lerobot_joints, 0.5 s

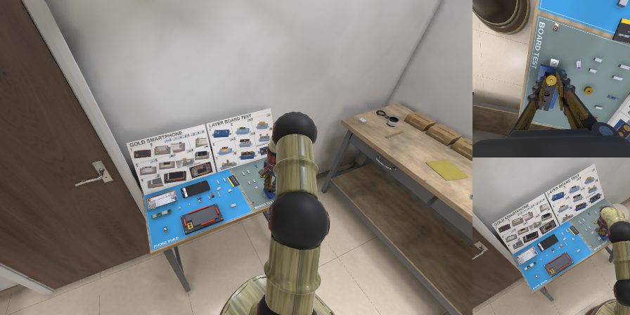R joints 48 38 30 74 -1 37 43, 469 -481 67, 0 -1 -100, 100 0 0, 22. Torso joints 346. Camera 40 131 992, 54 -47 -70, -65 -76 0
{"j1.pos": 47.6, "j2.pos": 37.7, "j3.pos": 30.3, "j4.pos": 74.3, "j5.pos": -0.6, "j6.pos": 37.1, "j7.pos": 42.7, "grip.pos": 17, "t1.pos": 346.3}

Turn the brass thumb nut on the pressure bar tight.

{"j1.pos": 47.7, "j2.pos": 37.6, "j3.pos": 30.5, "j4.pos": 74.3, "j5.pos": -0.2, "j6.pos": 36.8, "j7.pos": 91.6, "grip.pos": 10, "t1.pos": 346.3}
